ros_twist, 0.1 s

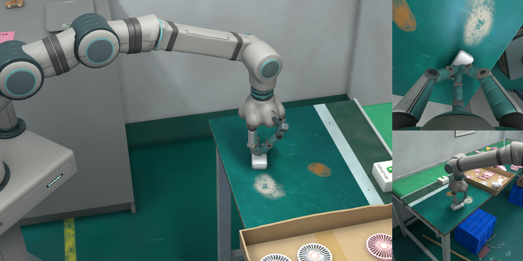R 477 592 43, 0 1 -100, -84 -54 -1, 0, tips 0 -8 179, 9 5 179, -6 5 179. Camera 1148 -644 1201, -46 64 -61, 83 56 -3

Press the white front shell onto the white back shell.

twist: {linear: {x: -0.031, y: -0.021, z: -0.010}, angular: {x: 0.00, y: 0.00, z: 0.00}}
gripper: {position: 0.000}
thumb: {thumb_x: 0.000, thumb_y: 0.000, thumb_z: 0.000}
index: {index_x: 0.000, index_y: 0.000, index_z: 0.000}
middle: {middle_x: 0.000, middle_y: 0.000, middle_z: 0.000}
